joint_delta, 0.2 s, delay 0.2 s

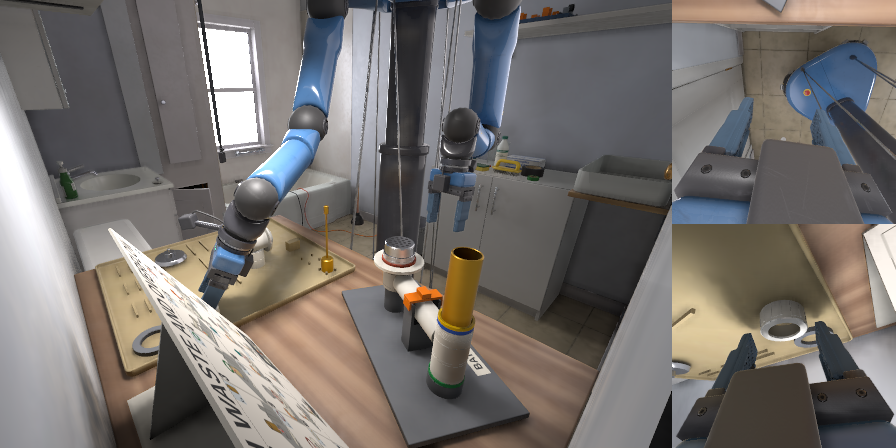R joints -4 30 50 -30 -66 -110, 660 -274 899, 28 -43 -86, 84 55 0, 71. L joints -15 -22 130 0 -101 -25, 308 155 971, 12 -3 -99, -64 -77 -5, 70. Torso joints 816. Base. Camera 1064 120 1268, -88 -28 -39, -30 95 -1

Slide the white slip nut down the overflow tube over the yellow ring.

R500523416484553535460 L500499501500500500500 B500500500
